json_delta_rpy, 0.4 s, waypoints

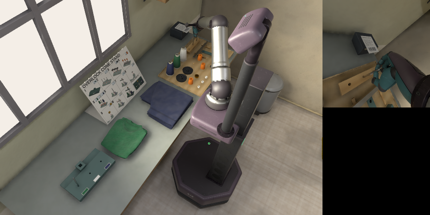R 506 -563 123, 4 -6 -100, 62 -78 7, 0, tips 17 36 106, 19 54 107, 7 44 69, -10 40 61, -21 39 55. Base. Camera -175 949 1363, 33 -51 -79, -84 -55 1

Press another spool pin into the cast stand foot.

{"arm": {"position": {"x": 0.3, "y": 36.1, "z": 80.0}, "rotation": {"roll": 0.0, "pitch": 0.0, "yaw": -0.1}, "thumb": {"thumb_x": 0.4, "thumb_y": 6.6, "thumb_z": -3.1}, "index": {"index_x": 1.0, "index_y": -7.0, "index_z": -2.9}, "middle": {"middle_x": 0.0, "middle_y": 0.0, "middle_z": -4.8}, "ring": {"ring_x": 0.0, "ring_y": 0.0, "ring_z": -3.0}, "little": {"little_x": -0.3, "little_y": 1.0, "little_z": -3.2}}, "base": {"forward": 0.0, "left": 0.4, "turn_left": 0.0}}
